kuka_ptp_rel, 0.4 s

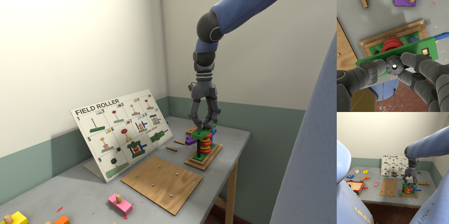R joints 131 -13 -113 103 -49 32 -107, 537 316 158, 0 0 -100, 72 -69 0, 19, tips 0 -22 176, 15 21 178, -15 19 178. Torso joints 569. Base. Camera -71 275 423, 90 28 -32, 28 -96 -7

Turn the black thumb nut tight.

PTP_REL {A1 -4.99, A2 1.41, A3 4.62, A4 -0.98, A5 -8.24, A6 -2.81, A7 41.06}
GRIP(3.9)
SET_index({index_x 0.0, index_y -1.1, index_z 0.2})
SET_middle({middle_x 0.0, middle_y -1.1, middle_z 0.0})
SET_torso({t1 1.1})
